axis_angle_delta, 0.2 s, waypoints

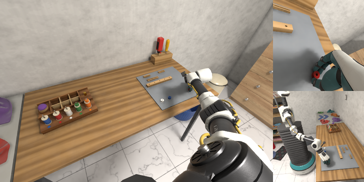R 377 -775 824, 0 0 -100, 58 -82 0, 15, tips 15 31 125, 24 62 126, 7 61 126, -10 40 66, -21 39 60. Base. Head -37 43. Camera 74 -56 1453, 56 -44 -70, -60 -80 2

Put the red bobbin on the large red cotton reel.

position: 0.0 0.0 -0.1; rotation: 0.94 0.23 -0.27 0.1; gripper: 0.0; thumb: 0.0 0.6 -0.2; index: 0.0 -0.1 -0.1; middle: -0.1 -0.4 -0.2; ring: 0.0 0.0 0.0; little: 0.0 0.0 0.0
base: 0.0 0.0 0.0
head: 0.1 0.0
